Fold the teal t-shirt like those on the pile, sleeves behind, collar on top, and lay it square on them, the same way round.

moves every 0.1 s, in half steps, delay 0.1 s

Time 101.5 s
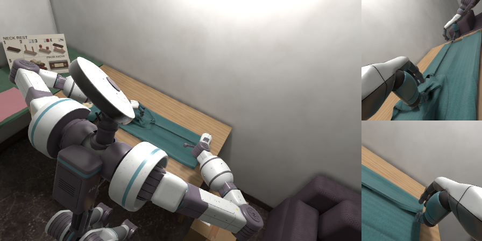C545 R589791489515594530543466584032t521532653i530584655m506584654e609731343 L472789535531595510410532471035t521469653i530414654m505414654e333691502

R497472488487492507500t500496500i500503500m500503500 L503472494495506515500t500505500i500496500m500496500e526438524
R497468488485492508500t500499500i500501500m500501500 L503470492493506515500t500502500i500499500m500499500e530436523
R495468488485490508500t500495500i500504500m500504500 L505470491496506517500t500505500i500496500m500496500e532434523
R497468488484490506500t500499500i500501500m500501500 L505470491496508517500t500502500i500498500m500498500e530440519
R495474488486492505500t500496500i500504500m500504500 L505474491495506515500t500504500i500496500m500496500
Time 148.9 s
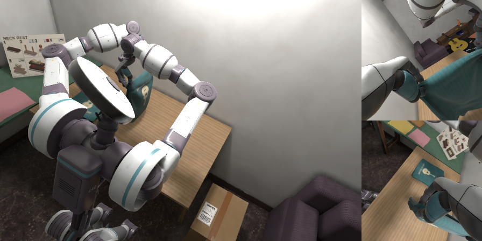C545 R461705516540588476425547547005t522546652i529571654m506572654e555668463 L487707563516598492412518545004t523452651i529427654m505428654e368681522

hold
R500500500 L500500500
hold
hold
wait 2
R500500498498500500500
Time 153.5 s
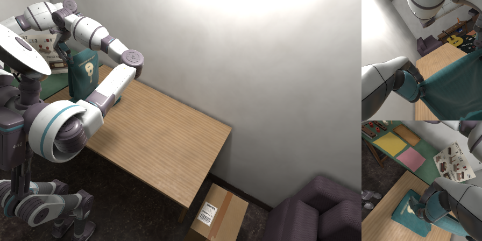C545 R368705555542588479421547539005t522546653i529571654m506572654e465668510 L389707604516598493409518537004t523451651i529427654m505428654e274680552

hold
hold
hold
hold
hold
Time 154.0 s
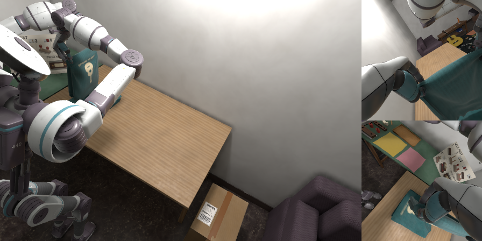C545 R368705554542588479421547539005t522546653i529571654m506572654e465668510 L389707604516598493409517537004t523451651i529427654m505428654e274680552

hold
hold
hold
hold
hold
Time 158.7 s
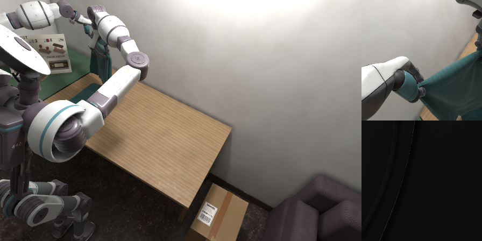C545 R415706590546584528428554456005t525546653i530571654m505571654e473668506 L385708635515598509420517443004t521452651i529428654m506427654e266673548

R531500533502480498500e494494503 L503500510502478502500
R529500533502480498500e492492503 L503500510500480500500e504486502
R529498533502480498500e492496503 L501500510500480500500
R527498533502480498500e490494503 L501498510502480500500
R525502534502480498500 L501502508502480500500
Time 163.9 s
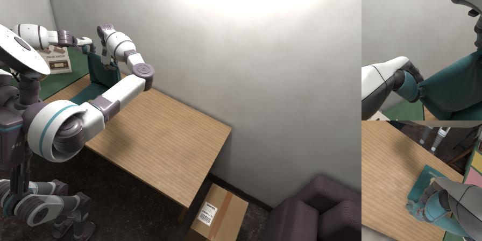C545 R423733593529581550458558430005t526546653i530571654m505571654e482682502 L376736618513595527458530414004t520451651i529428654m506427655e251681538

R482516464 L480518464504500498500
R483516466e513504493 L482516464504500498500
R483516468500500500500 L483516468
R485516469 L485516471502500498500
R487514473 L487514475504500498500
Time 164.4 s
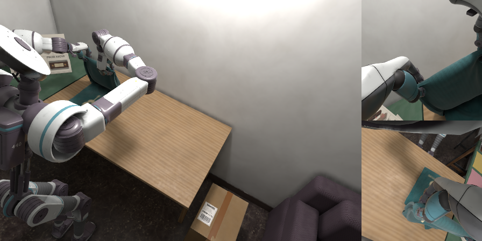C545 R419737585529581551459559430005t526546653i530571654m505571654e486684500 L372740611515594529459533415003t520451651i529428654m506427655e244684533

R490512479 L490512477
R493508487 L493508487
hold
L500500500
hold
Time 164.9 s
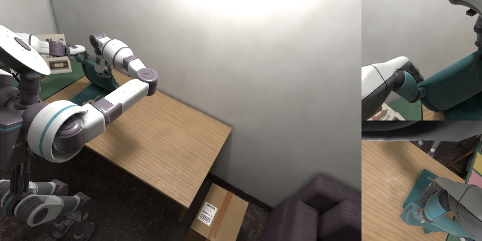C545 R417739582529581551458558430005t526546653i530571654m505571654e487685499 L370741607515594530458534416003t520451651i529428654m506427655e242685531

hold
hold
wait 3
R499504490500500498500 L497506490502500500500
R498510480 L496512478504500500500
R495516470502500498500 L493516471504500498500e487500487
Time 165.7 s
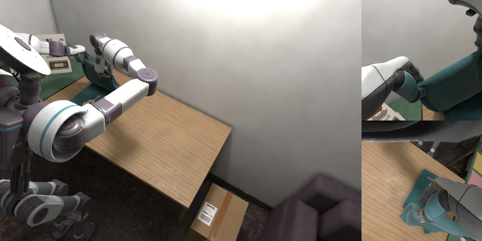C545 R417740581530581550459558430005t526546653i530571654m505571654e487686499 L370742606515594531458535416003t520451651i529428654m506427655e241686530

R495516468 L493516467504500498500
R492518465 L490518465504500498500
R492520463 L490522463504500498500
R490522461500500498500 L490524463506500497500
R490524461e511506491 L490522461
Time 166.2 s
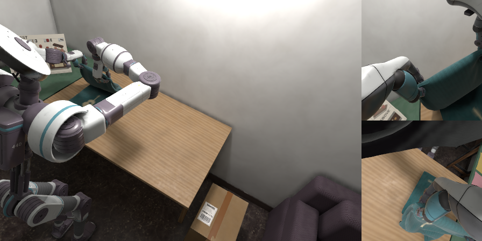C545 R415745572530580551459560431005t526546653i530571654m505571654e491689496 L368747597517592535459539417003t520451651i529428654m506427655e237687525

R488524459 L488524459504500498500
R486522459502500500500 L486526459506500497500
R484526459 L484530459506500497500
R484526461 L484528461506500497500
R484528461500500500500 L482530464506500497500
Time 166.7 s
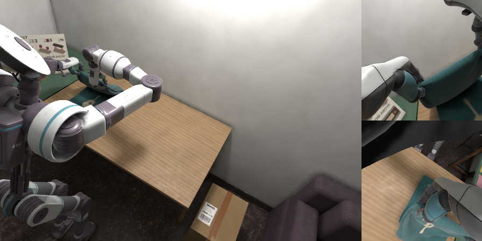C545 R412751562531579553460561432005t526546653i530571654m505571654e493692494 L364753587520590539460544420003t520451651i529428654m506427655e232690520

R484530463 L482530464506500497500
R482530464502500498500 L482530464506500497500
R481530466 L482532464506500497500
R481530466e498512500 L481532468506498497500
R483530468500500500500 L483530470506500497500
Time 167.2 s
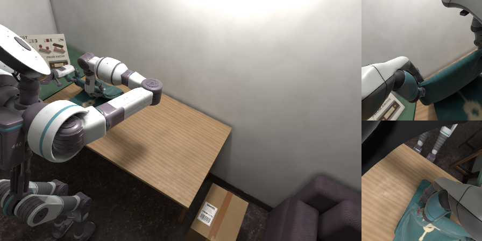C545 R407759552532578553460562433005t526546653i530571654m505571654e493697493 L360762577522587544461549422003t520451651i529428654m506427655e228692514

R485528469502500500500 L485530469506500497500
R485528471 L483532472506500497500
R487526475 L485528475506500497500
R485526475500500500500 L486526477504500498500
R488522479502500498500 L488524479504500498500
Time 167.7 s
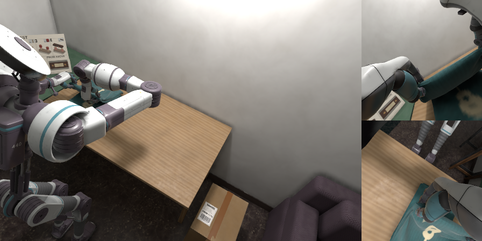C545 R403767545533577554461563433005t526546653i530571654m505571654e493702493 L356769570524584549463554425003t520451651i529428654m506427655e226694511

R490518481 L490522481504500498500
R495512488 L495512488
hold
hold
hold
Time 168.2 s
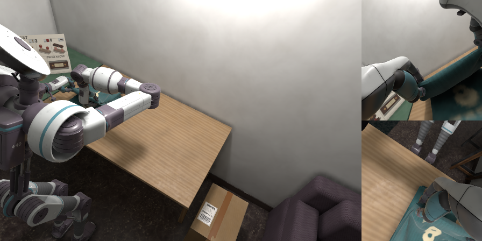C545 R401770542533577555461564434005t526546653i530571654m505571654e492703493 L354773567525583550463556426003t520451651i529428654m506427655e225695510

hold
hold
R497504494502500500500 L498504496502500500500
R493512489502502502500 L495510492504502498500
R490518485502502500500 L493516487504502498500
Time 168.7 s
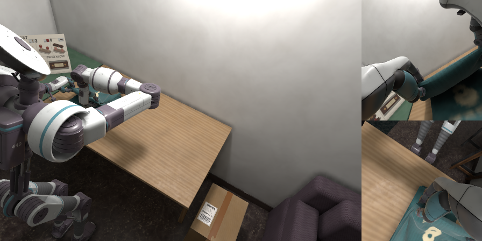C545 R400772541533576555460565435005t526546653i530571654m505571654e492704493 L353774566526582551463557427003t520451651i529428654m506427655e225695510

R490518483 L490520485504500498500
R490520483502498500500 L490522483506500497500
R490522481502498500500 L488524481506500497500
R490524481502500498500 L488526481506500497500e504506504
R488526479 L488528481506500497500
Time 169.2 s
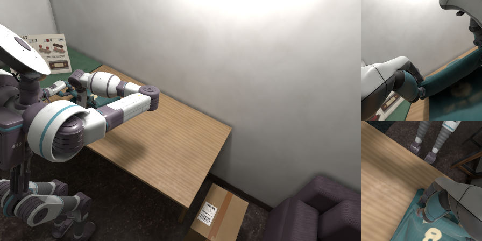C545 R398777536534575557461566436005t526546653i530571654m505571654e491708493 L351779561528579555464561429003t520451651i529428654m506427655e225697509

R486528479502500500500 L488528481506500497500
R486528479m501493497 L486530481504500498500
R488526481e492510503 L488528481504500498500
R488526481 L488528481504498498500
R488526483 L488528483
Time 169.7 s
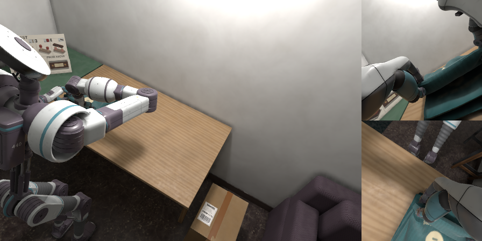C545 R394785531534574557461567437004t526546653i530571654m506570654e488712494 L347787556529576558466565432003t520451651i529428654m506427655e226700510

R488526483 L488528485502500500500
R489522487 L489524487504500500500
R489520487 L489522487
R491518489 L489520489
R491516491 L491516491500500498500
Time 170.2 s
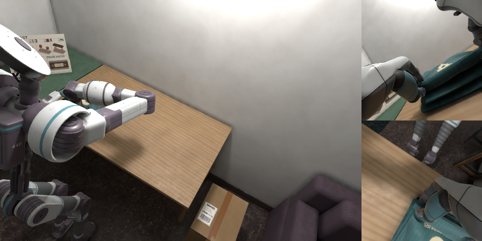C545 R391791528534574557461567437005t526546653i530571654m506570654e486716494 L344793553529575560466567433004t520451651i529428654m506427655e226703510

R495510494 L495510494
L498504498500500500500
hold
R500502500
hold
Ri499482493 Lt504478492
R500498500t498519493i499487495m500496498 L500498500t503485495i500512496m500507497
R500494500t496507498i499495499m500500499 L500494502t502497500i500504499m500502499
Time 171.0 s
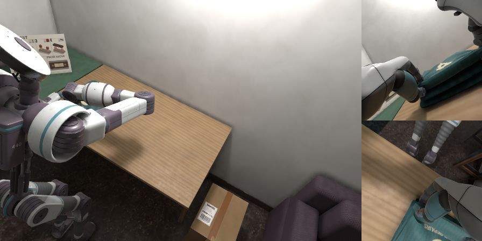C545 R391792527534574557461567437005t526546653i530572654m506570654e486717494 L344794552530574560467567433004t520452651i529428654m506427655e226703510

R500490500t496495500i500504500m500506501 L500490502t501509501i500495500m500495499
R500490500t496497500i500501500m500503501 L500488500t501506501i500498500m500499499
R500490500t496494500i500504499m500505500 L500490500t501509501i500495500m500496500
R500490500t497497500i500502500m500502500 L500490500m500498501
R500490500t498494500i500506500m500505500 L500490500t500506500i500495500m500495500
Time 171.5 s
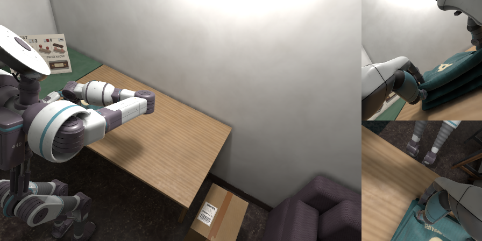C545 R391789527534575557461567436018t521539653i530576654m506577654e486716494 L344791552530574560467567433019t522462653i530422654m506423654e225702509

R500492500t500498500i500502500m500501500 L500490500t500501500i500499500m500498500
R500492500t501496500i500504500m500504500 L500492500t500503500i500496500m500496500
R500492500t501499500i500501500m500501500 L500492498t500501500i500498500m500498500
R498492498t501496500i500504500m500504500 L500494498t500505500i500495500m500495500
R498492498t501499500i500502500m500501500 L498494498t500502500i500498500m500498500
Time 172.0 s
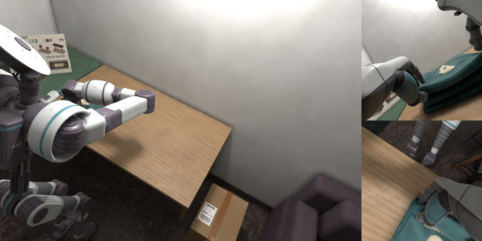C545 R391787527534575557461567436026t521534653i530581654m506581655e486715494 L344789552530574560467567433028t521466653i530418654m506417654e224700508

R498494498t500496500i500504500m500504500 L498492496t500504500i500496500m500496500
R498494496t500499500i500501500m500501500 L498492496t500502500i500498500m500499500
R497494492t500496500i500504500m500504500 L495494494t500505500i500496500m500496500
R495494490t500499500i500501500m500501500 L495496490t500502500i500499500m500498500
R493496489t500496500i500504500m500504500 L493496487t500504500i500496500m500496500
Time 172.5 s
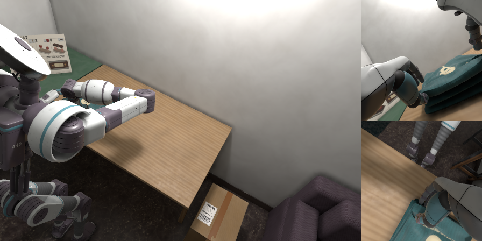C545 R390785525534575557461567436035t521531653i530586655m505586655e486714495 L343787551530574560467567433038t521471653i530413654m506413654e223699506

R492496485t500493500i500507500m500507500 L492496485t500507500i500493500m500493500
R490496481t500490500i500510500m500510500 L490496481t500510500i500490500m500491500
R490494479t500490500i500509500m500509500 L490496479m500492500
R488494479 L488496479
R490494479 L488494479
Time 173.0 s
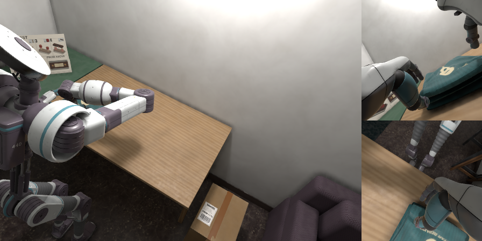C545 R387784521534574557461567436058t521519653i530597655m505597655e484715496 L340786546530574560467567433059t521481653i530403654m506402655e221697503

R496492476i500501500 L482492484
R501490474 L477490488498500502500
R509486473 L473486495496500502500
R513482473498500500500 L472482499494500503500
R520478476 L470476505494500503500
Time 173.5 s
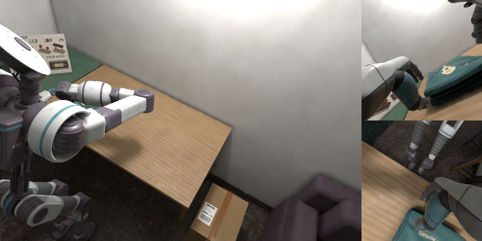C545 R388781514534575557461566436060t521518653i530598655m505598655e486714495 L334783543529576558466565432059t521482653i530402654m506401655e217690496

R526474475496500502500 L467472509492500503500
R530470475 L465470515492500503500
R534468475496500500500 L464468520490500505500e473452434
R536468476496500500500 L464464522490502505500
R538466480496502500500 L464462524490500505500
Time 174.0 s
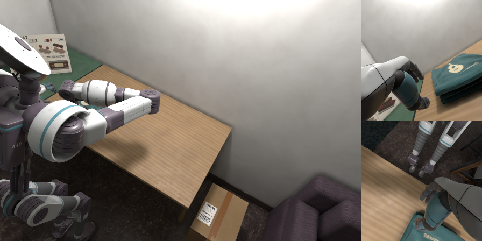C545 R396773507532577555460564434060t521518653i530598655m505598655e495710489 L325775547526582552463558427059t521482653i530402654m506401655e210678481

R538466480496502500500 L464466526490500505500
R536466482496500502500 L467466527490500505500
R533474487 L470470525492500503500
R527478489 L478474518494500503500
R516488494 L487486511
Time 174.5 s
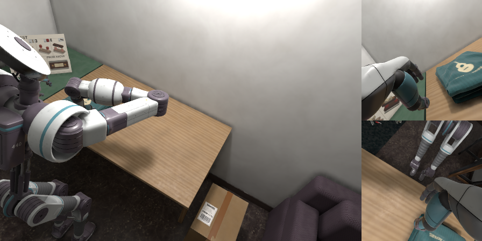C545 R405765502531578554459562433060t521518653i530598655m505598655e504705482 L317767553523586545461550423059t521482653i530402654m506401655e208669469

hold
R500500502498500500500
R498500502
R500500500
hold
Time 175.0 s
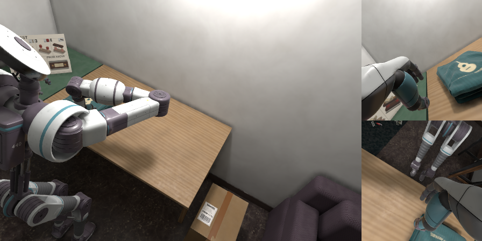C545 R405764502531579553459561432060t521518653i530598655m505598655e505704481 L316766554522587545461550423059t521482653i530402654m506401655e207668468

hold
hold
R502500500 L500500500
hold
hold
hold
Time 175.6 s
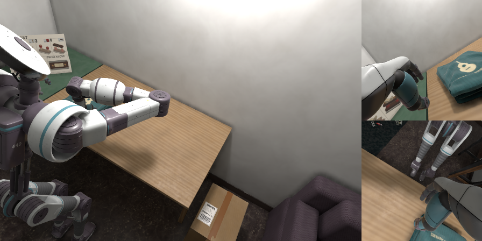C545 R406764502531579553459561433060t521518653i530598655m505598655e505704481 L316766554522586545461550423059t521482653i530402654m506401655e207668468

R506492497t500499500i500502500m500502500 L494492503498500500500t500501500i500499500
R514486497498502500500 L491486507496498500500
R521482494t500496500i500503500m500504500e521478484 L487478509496498502500t500504500i500496500m500497500
R525480493496500502500t500499500i500501500m500501500 L483476510496498502500t500502500i500499500m500499500
R527476493t500496500i500504500m500504500 L481472512496496502500t500504500i500496500m500496500
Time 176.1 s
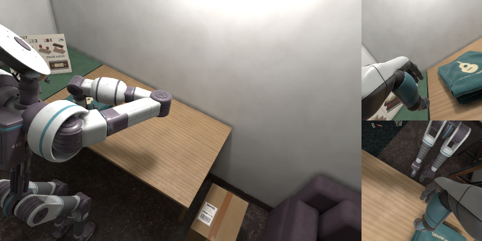C545 R409761501531580552458561432065t521515653i530600655m505601655e509700478 L314763555521588543461548421064t521484653i530400654m506400655e207664465

R531474493496500500500t500499500i500501500m500501500 L481472514496496502500t500501500i500499500m500499500
R531472493496500500500t500496500i500504500m500504500 L479470514494496503500t501504500i500496500m500496500
R531472493496500502500t501499500i500501500m500501500 L477468516494496503500t501501500i500499500m500499500
R533472493496502502500t501496500i500504500m500504500 L477468514496496502500t500504500i500496500m500496500
R533472493496502500500t500499500i500501500m500501500 L479468514496496502500t500501500i500499500m500499500
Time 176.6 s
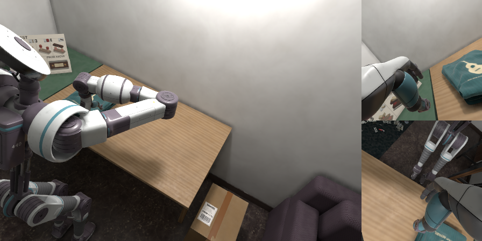C545 R417754499529582549457557430071t521512653i530604655m505604655e517696469 L308755559518590540464543418070t522487653i530397654m506397654e208657460

R531472493496500500500t500496500i500504500m501504500 L479470514494498503500t500504500i500496500m500496500
R531474493496500500500t500499500i500501500m501501500 L479470516494498503500t500501500i500499500m500499500
R529476493496500502500t500496500i500504500m500504500 L481472514496496502500t500504500i500496500m500496500
R525476493496500502500t500498500i500501500m500501500 L483474512496496502500t500501500i500499500m500499500
R521480494t500495500i500504500m500504500 L487478509496498500500t500504500i500496500m500496500
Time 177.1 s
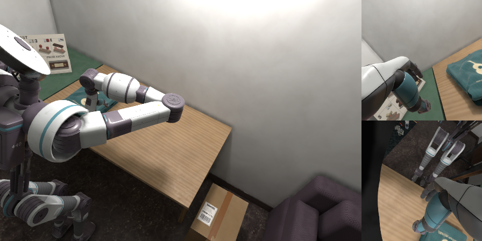C545 R425747496528584547456554428080t521508653i530608655m506609655e523691460 L303747563515592536465539415079t521491653i530392654m506392654e210647458

R518484496t500493500i500506500m500506500 L487482509496498500500t500507500i500494500m500494500
R510492499t500491500i500509500m500509500 Lt500510500i500491500m500491500
Li500493500m500493500
R500500500498500500500
L500500500
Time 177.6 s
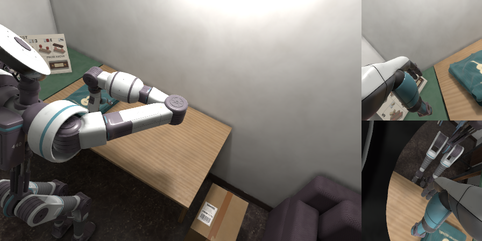C545 R428744496528584546456554428099t521498653i530618655m506618655e525690457 L301744564514593534466537414098t521501653i530383654m505383655e211644457

hold
hold
hold
hold
hold
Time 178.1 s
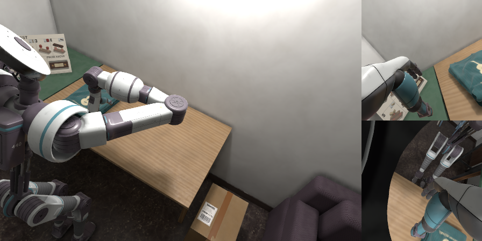C545 R428744496528585545456553428100t521498653i530618655m506618655e525690457 L301744564514593534466537414099t521502653i530382654m505382655e211644457

hold
hold
hold
hold
hold
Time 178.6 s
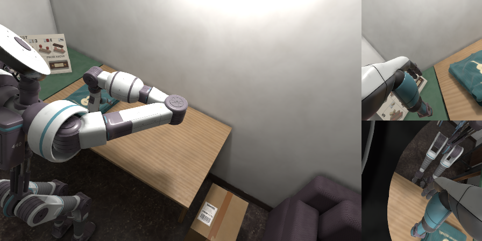C545 R428744496528585545456553428100t521498653i530618655m506618655e525690457 L301744564514593534466537414099t521502653i530382654m505382655e211644457

done
